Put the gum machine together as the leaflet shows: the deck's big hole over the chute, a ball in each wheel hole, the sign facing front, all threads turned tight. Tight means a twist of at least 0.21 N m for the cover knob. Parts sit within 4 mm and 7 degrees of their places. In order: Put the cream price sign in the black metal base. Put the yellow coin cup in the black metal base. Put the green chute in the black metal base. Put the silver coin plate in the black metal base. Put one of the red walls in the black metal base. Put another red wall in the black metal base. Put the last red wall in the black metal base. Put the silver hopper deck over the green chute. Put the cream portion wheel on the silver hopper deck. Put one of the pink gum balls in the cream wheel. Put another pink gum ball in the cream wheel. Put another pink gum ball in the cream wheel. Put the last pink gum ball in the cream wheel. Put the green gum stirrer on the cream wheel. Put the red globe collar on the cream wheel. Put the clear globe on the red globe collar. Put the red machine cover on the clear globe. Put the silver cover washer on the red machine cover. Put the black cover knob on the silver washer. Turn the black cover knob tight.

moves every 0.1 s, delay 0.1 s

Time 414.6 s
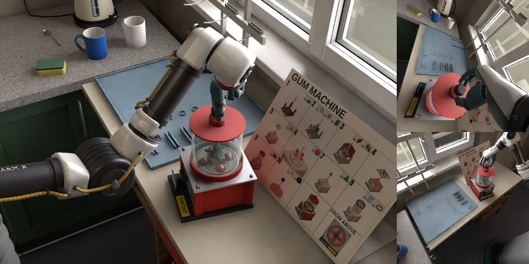C542 R511672462498600501503499600031t515524624i524570625m506570625r490540566l479539559e453663407

Rt500499500i500495500m500496500
Rt500499500i500499500m500496501
Rm500496501
Rm500495500
Rt500502500i500498500m500499500
Rt501509498i499495499m500497498r500500499
Rt501516496i499492498m500494497r500500497l500501498
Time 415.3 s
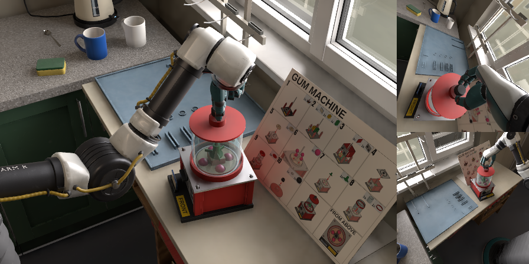C542 R511672463497600501503499600027t515524625i524566626m506565626r490540566l479539559e453663407

R498499500500503500500t501516496i499492498m500493497l501500497
R498499500500521500500t501514497r500500497l501500497
R498499499499541500500r500500497l501501497
R498499499499553500500l500500498
R498499499498556500500t502515496i498492498m500492497r500500497l500500498
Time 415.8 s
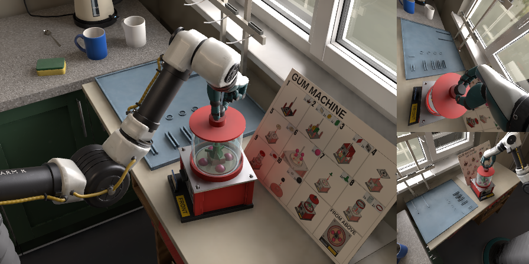C542 R511672462497600501539500592024t515526624i524565626m506564625r490540561l479539555e450669408

R498499499498556500500t502517495i498491497m500491496r500500497l500500498
R498499499498557500500t503519494i498490497m499490496l500501498
R498499499498556500500r500501498l500501498
R497499499498556501500m499491497
R497499500498556501500r500501498l500501499
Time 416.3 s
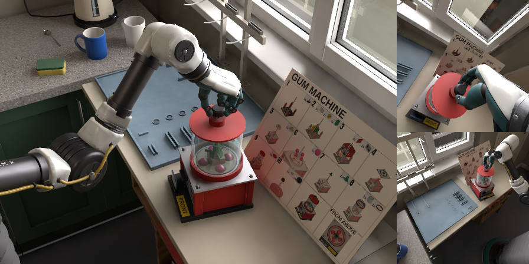C542 R511672462497600502598502520023t515526624i524565625m506563625r490541558l479540552e437673421

R497499500498555500500
R497499500498551500500
R498499500498547501500t501519495m500492497r499501499l500501499
R498498500498536501500
R498498499499520500500
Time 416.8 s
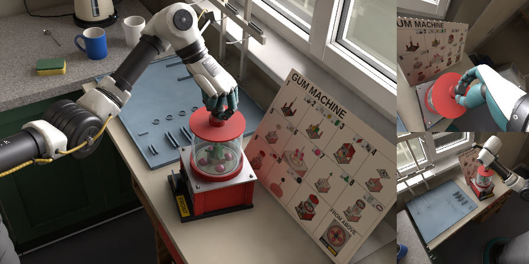C542 R510672462498600501577503437023t515526624i523565625m506563625r490542556l478541551e435658430

hold
hold
hold
R498499500500498500500t501511498i499495499m500496499
R498499500500494500500t500501500i500499500m500499500
R499499500501480500500t500498500i500502500m500502500
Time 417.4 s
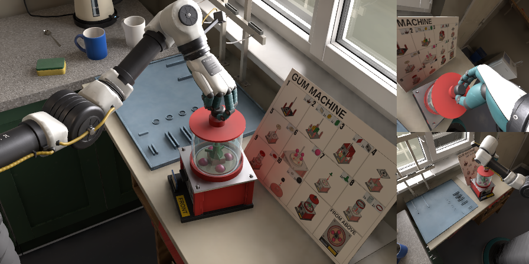C542 R510672462498600501571502429024t515525624i523565625m506563625r490542556l478542551e436653431

R499499500501466500500t499496500i500504500m500504500
R499499500501455500500t500495500i500506500m500508500r500499502l500499501
R499498500501450499500t500497500m500507500r500499504l500498504
R499497500501447499500t500499500r500498507l501497504
R499497500501446499500t500501500r500499506l501499505
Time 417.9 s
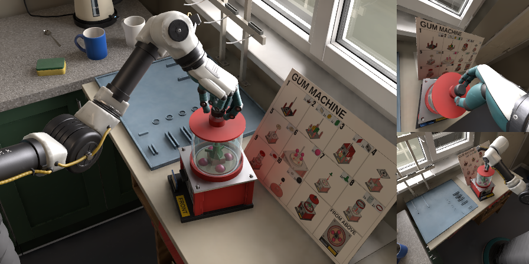C542 R510672462497600501598503481035t515520624i523571626m506570625r490541558l478541552e434667426

R499498500501445499500
R499498501502445499500m501500500r500501503l500500502
R499498501502445499500r500500502l500500502
R499497501501446500500r500500502
R498497501501446500500l501500502
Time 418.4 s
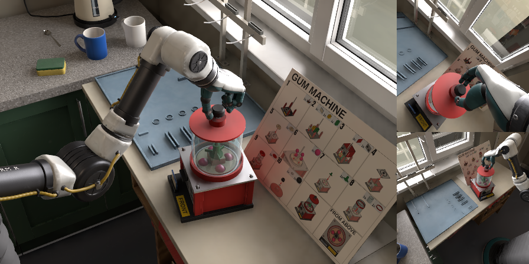C542 R511672462498600501572501569035t515521624i523572626m506571625r490541565l478539557e442674414

R498497501502445500500r500500501
R498498501502457500500
R498498500501477501500
hold
hold
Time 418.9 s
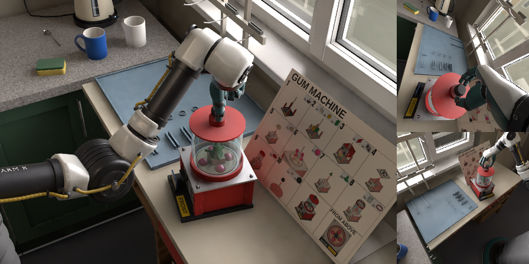C542 R511672463498600501504499600035t515521624i523572626m507571625r490540566l479539559e453664407

hold
Rt500505500i500494500m500495500
hold
Rt500505500i500494500m500495500
Rt500500499i500494500m500495500
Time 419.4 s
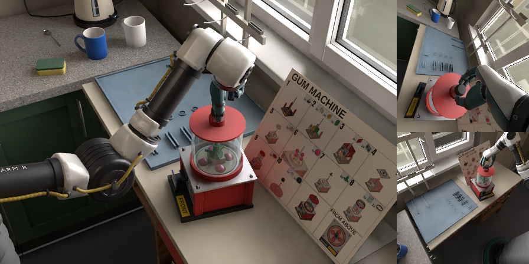C542 R511672463498600501503499600029t515524625i524568626m507568625r490540566l479539559e453664407

Rt500499500i500499500m500495500
R498498500t500502500i500498500m499500500
Rt501511498i499496498m499498498r500500499l500500499
Rt501519495i499492497m499495497r500500497l500500497
R498498500500503500500t501516496
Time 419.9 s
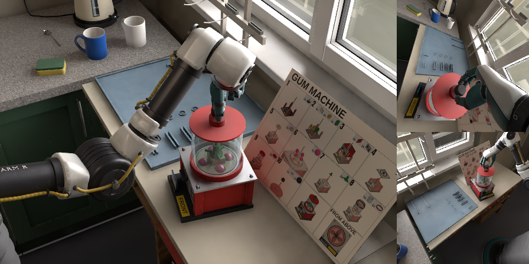C542 R511672463497600501503499600026t515524625i524566626m506565625r490540566l479539559e453664407

R499498500500521500500m500494498r500500497
R499498500499541500500i499491498r500500497l501501498
R498498499499553500500t502515496l501501498
R498498499499556500500t502517496i498490498m500493498r500500497l501501498
R498498499498556500500t502519495i498489497m500492497r500500497l500500498
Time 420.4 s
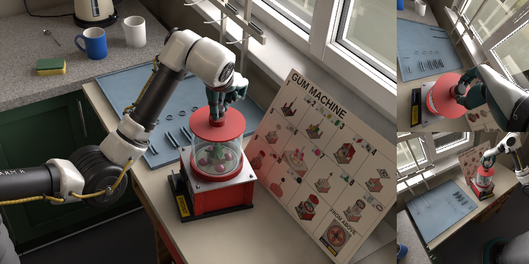C542 R511672462497600501548500588024t515526624i524565625m506565625r490540561l479540555e447672410

R498498499498556500500t502520494l500500498
R498499499498557500500r500501497l500500498
R498499499498556500500l500501498
R498498499497556501500
R498499499498554501500
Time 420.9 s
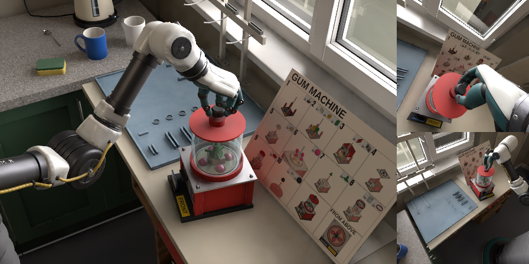C542 R510672462498600502600502509023t515526624i524565626m506564625r490541557l479540552e435671423

R498499499498551500500t502517495i498491497m500494498r500501499l500501499
R498498499498546500500t503519495i498490497m500493498
R498498499499536500500t503521494
R498498499500519500500r499502499
R498498499500507500500
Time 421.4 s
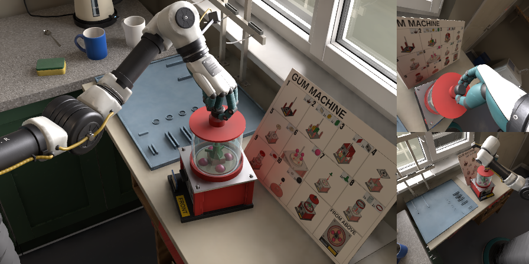C542 R510672462498600501574502433024t515526624i524565625m507564625r490542556l478542551e436655430

hold
hold
R498498499500497500500t502517496i499492498m499495498
R498498499500493500500t501507499i499497499m500498499
R499499499501479500500t500499500i500501500m500501500
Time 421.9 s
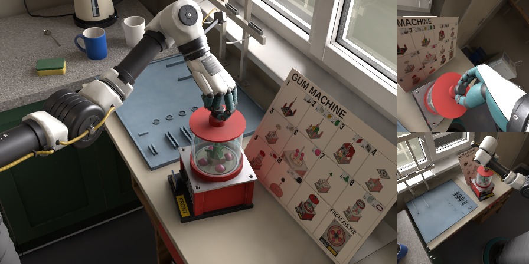C542 R510672462498600501571502429024t515526624i524565625m507564625r490543556l478542550e436653431

R499499499501466500500t499497500i500503500m501503500
R499499499501455500500t499495500i500505500m500505500
R499498501501450500500i500506500m500507501r500499502l500499501
R499498501502447499500t500499500i500504500r500498506l501498505
R499498501502445499500m500503500r500498504l500498504
